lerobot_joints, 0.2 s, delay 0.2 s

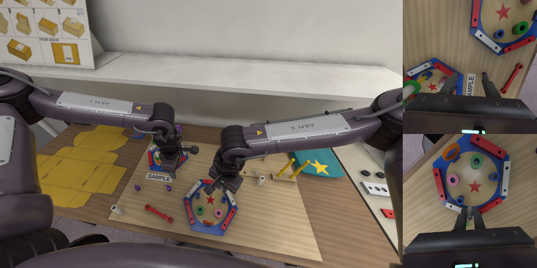R joints 104 18 -113 117 -68 3 37, 358 -36 83, 0 0 -100, 50 87 0, 16. L joints 111 42 -120 121 -69 5 75, 399 166 100, 0 0 -100, -100 0 0, 58. Torso joints 690. Base. Camera 135 13 621, 68 11 -73, 16 -99 0
{"right_j1.pos": 103.9, "right_j2.pos": 18.3, "right_j3.pos": -112.6, "right_j4.pos": 117.2, "right_j5.pos": -68.2, "right_j6.pos": 3.4, "right_j7.pos": 37.1, "right_grip.pos": 14, "left_j1.pos": 111.1, "left_j2.pos": 42.2, "left_j3.pos": -120.0, "left_j4.pos": 120.6, "left_j5.pos": -68.9, "left_j6.pos": 5.4, "left_j7.pos": 75.5, "left_grip.pos": 52, "t1.pos": 689.9, "forward.pos": 0.0, "left.pos": 0.0, "turn_left.pos": 0.0}

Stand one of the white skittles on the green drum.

{"right_j1.pos": 101.3, "right_j2.pos": 5.4, "right_j3.pos": -108.0, "right_j4.pos": 118.7, "right_j5.pos": -69.9, "right_j6.pos": 1.9, "right_j7.pos": 51.9, "right_grip.pos": 0, "left_j1.pos": 110.7, "left_j2.pos": 42.1, "left_j3.pos": -120.2, "left_j4.pos": 120.5, "left_j5.pos": -68.7, "left_j6.pos": 5.1, "left_j7.pos": 75.4, "left_grip.pos": 52, "t1.pos": 692.3, "forward.pos": 0.0, "left.pos": 0.0, "turn_left.pos": 0.0}
